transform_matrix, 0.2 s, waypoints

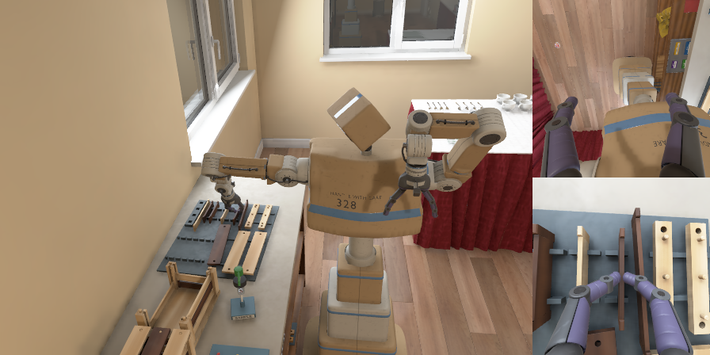R -270 -585 46, -42 8 -90, 8 100 6, 0, tips 0 -8 145, 0 9 146. L 251 132 438, 0 0 -100, 0 -100 0, 126, tips 0 75 146, 0 -74 147. Base. Camera 1462 -80 1271, -85 -17 -50, -16 98 -6
right matrix: -0.903 0.075 -0.422 -0.270 0.043 0.995 0.085 -0.585 0.427 0.058 -0.902 0.046; gripper: 0.000; thumb: 0.000 -0.008 0.145; index: 0.000 0.009 0.146
left matrix: 1.000 0.001 -0.002 0.251 0.001 -1.000 0.001 0.132 -0.002 -0.001 -1.000 0.438; gripper: 0.126; thumb: 0.000 0.075 0.146; index: 0.000 -0.074 0.147
base: 0.000 0.000 0.000

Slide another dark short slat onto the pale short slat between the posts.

right matrix: -0.904 0.079 -0.421 -0.271 0.049 0.995 0.083 -0.585 0.426 0.055 -0.903 0.051; thumb: 0.000 0.019 0.128; index: 0.000 -0.030 0.118
left matrix: 1.000 0.001 -0.001 0.251 0.001 -1.000 0.000 0.132 -0.001 0.000 -1.000 0.438
